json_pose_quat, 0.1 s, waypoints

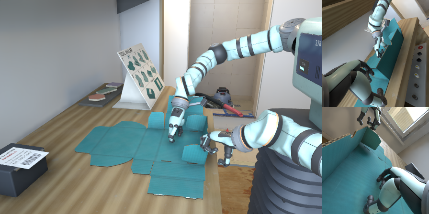R 479 -12 0, 1 1 -100, 36 93 1, 26, tips 13 13 90, 13 67 91, 5 36 62. L 371 168 49, 25 -18 -95, -76 57 -31, 25, tips 13 -13 91, 13 -66 91, 5 -36 63. Base. Camera 446 764 416, 11 -93 -35, -99 -12 0
{"right": {"position": [0.479, -0.012, 0.000], "rotation": [0.002, 0.184, 0.983, 0.006], "gripper": 0.026, "thumb": [0.013, 0.013, 0.090], "index": [0.013, 0.067, 0.091], "middle": [0.005, 0.036, 0.062]}, "left": {"position": [0.371, 0.168, 0.049], "rotation": [0.073, -0.442, 0.883, -0.140], "gripper": 0.025, "thumb": [0.013, -0.013, 0.091], "index": [0.013, -0.066, 0.091], "middle": [0.005, -0.036, 0.063]}, "base": [0.000, 0.000, 0.000]}

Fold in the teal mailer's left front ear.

{"right": {"position": [0.478, -0.012, -0.012], "rotation": [0.000, 0.186, 0.983, 0.001], "gripper": 0.030, "thumb": [0.018, 0.013, 0.091], "index": [0.012, 0.073, 0.093], "middle": [0.006, 0.037, 0.062]}, "left": {"position": [0.401, 0.176, 0.049], "rotation": [0.072, -0.442, 0.883, -0.139], "gripper": 0.026, "thumb": [0.014, -0.013, 0.091], "index": [0.014, -0.064, 0.091], "middle": [0.005, -0.037, 0.063]}, "base": [0.001, 0.001, 0.000]}
